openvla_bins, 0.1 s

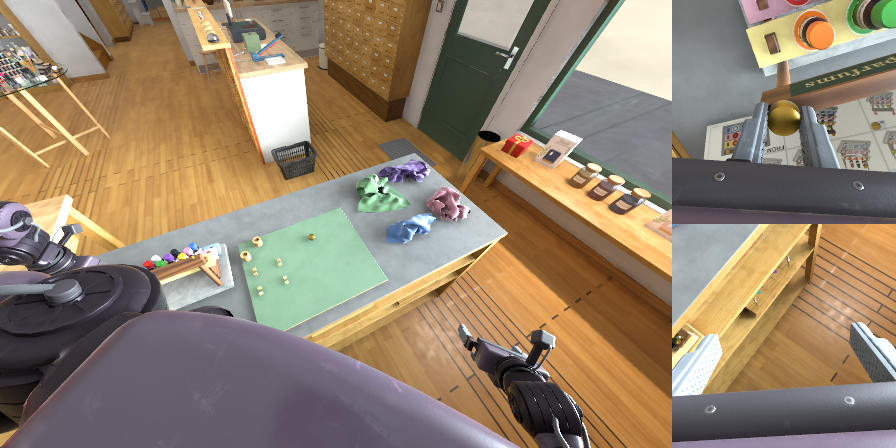R 369 282 542, 26 0 96, 91 32 -25, 110. L -636 167 614, 1 61 80, 100 -5 3, 26. Base. Camera 834, 0 -61 -79

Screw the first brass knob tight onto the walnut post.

128 128 128 128 128 128 255 128 128 128 129 154 162 0 128 128 128
